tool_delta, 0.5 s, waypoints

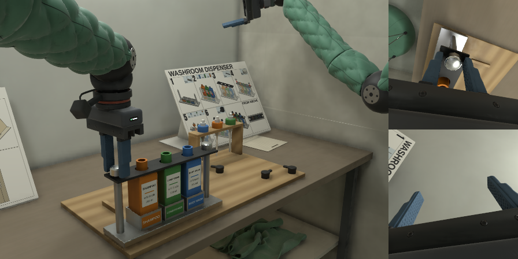R 100 -23 1393, -96 25 -9, -19 -88 -43, 110. L -148 280 706, 0 100 0, -76 0 65, 35. Base. Camera 444, 0 28 96, 100 0 0

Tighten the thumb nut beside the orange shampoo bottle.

R500500500500500500500 L500499500501500378500 B500500500
